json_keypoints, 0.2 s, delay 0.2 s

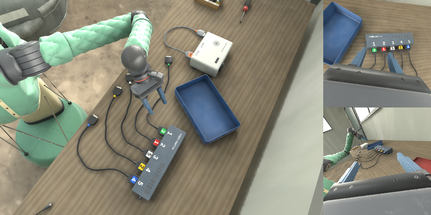R 687 -34 247, -7 100 -7, 99 6 -12, 110. L 495 634 208, 63 13 -77, 28 -96 7, 59. Camera 821 482 1014, -36 19 -92, 43 90 2
{"right": {"points": [695.2, -153.5, 256.1, 622.9, -37.8, 255.2, 751.7, -30.4, 239.6]}, "left": {"points": [419.1, 618.7, 300.2, 505.7, 596.5, 211.0, 483.7, 672.2, 205.8]}}

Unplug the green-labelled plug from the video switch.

{"right": {"points": [695.0, -153.7, 255.9, 622.7, -37.9, 255.1, 751.5, -30.5, 239.7]}, "left": {"points": [474.5, 600.4, 252.0, 544.8, 597.6, 148.0, 506.4, 660.8, 146.7]}}
